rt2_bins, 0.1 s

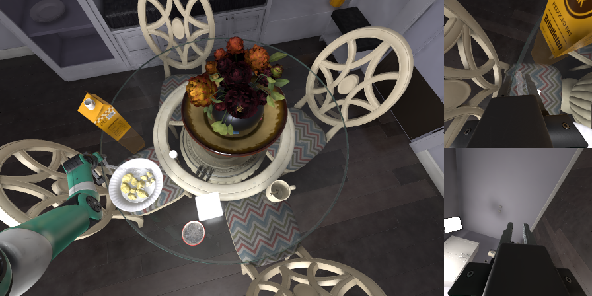R -364 -171 141, -90 43 0, 12 24 -96, 22. L 76 628 29, 8 48 -88, 99 -17 0, 29. Base. Head 42 69. Camera 242 37 861, 27 24 -93, 67 -74 0

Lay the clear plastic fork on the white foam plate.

0 128 128 128 128 128 128 185 128 128 126 128 128 128 164 128 128 128 128 128
